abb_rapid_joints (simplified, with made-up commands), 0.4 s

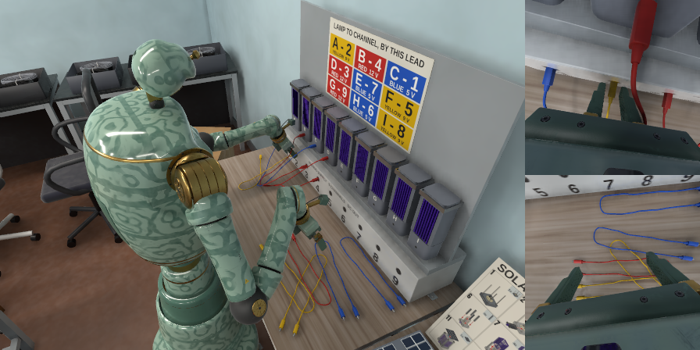R joints -1 35 -10 138 67 -122 74, 360 -273 152, 37 1 -93, 0 -100 -1, 110. L joints 39 10 -20 70 39 -81 29, 631 200 84, 49 -9 -87, -17 -99 0, 25. Torso joints 364. Base. Camera -108 -829 981, 38 68 -63, 85 -53 -6
T_ROB_R: MoveAbsJ [-0.8,35.0,-10.1,137.6,67.4,-122.4,74.1], v10, fine, tool0;
T_ROB_R: g_MoveTo 110.0;
T_ROB_L: MoveAbsJ [38.5,9.5,-19.7,69.9,39.0,-81.3,28.7], v10, fine, tool0;
T_ROB_L: g_MoveTo 24.7;
Set_torso [364.0];
Set_base [0.0,0.0,0.0];

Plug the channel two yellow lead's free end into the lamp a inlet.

T_ROB_R: MoveAbsJ [-0.8,35.0,-10.1,137.7,67.4,-122.4,74.1], v10, fine, tool0;
T_ROB_L: MoveAbsJ [37.8,9.8,-19.4,71.4,39.3,-82.4,29.2], v20, fine, tool0;
T_ROB_L: g_MoveTo 27.9;
Set_base [-0.1,0.0,0.0];
